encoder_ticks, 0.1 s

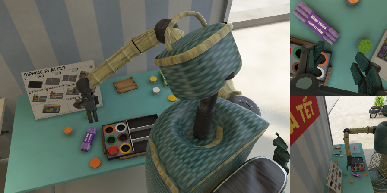R joints 98 14 60 94 98 61 8, 720 85 917, -1 1 -100, 92 -40 -1, 75. Torso joints 765. Base. Camera -192 350 2039, 55 -38 -74, -60 -80 -3
3168,2211,2731,3115,3161,2748,2144,75,765,0,0,2048

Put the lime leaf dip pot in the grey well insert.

3143,2194,2737,3012,3181,2757,2063,75,765,0,0,2048
